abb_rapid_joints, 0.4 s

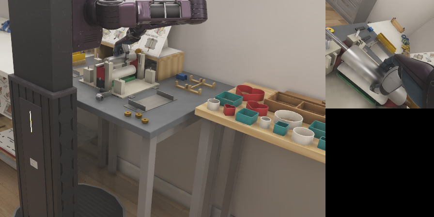R joints 97 40 -116 136 72 -35 8, 306 0 931, 1 0 -100, -4 100 0, 36, tips 13 15 105, 18 63 105, 3 63 106, -10 64 102, -23 64 92. Torso joints 672. Base. Camera -863 -1088 1415, 74 53 -40, 61 -79 8
MoveAbsJ [96.7,40.1,-116.3,136.3,71.7,-34.7,8.2], vmax, fine, tool0;
g_MoveTo 35.7;
Set_thumb [13.3,14.8,104.5];
Set_index [17.7,63.1,105.3];
Set_middle [3.0,63.2,105.6];
Set_ring [-10.2,64.0,102.3];
Set_little [-22.9,63.5,91.6];
Set_torso [672.2];
Set_base [0.0,0.0,0.0];

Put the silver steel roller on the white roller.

MoveAbsJ [96.2,40.2,-116.1,136.2,70.9,-34.8,9.1], vmax, fine, tool0;
g_MoveTo 21.2;
Set_thumb [13.9,44.7,95.4];
Set_index [16.7,46.5,101.4];
Set_middle [4.1,54.1,102.3];
Set_ring [-9.8,59.7,101.1];
Set_little [-22.8,62.5,91.7];
Set_base [-0.2,0.1,0.0];
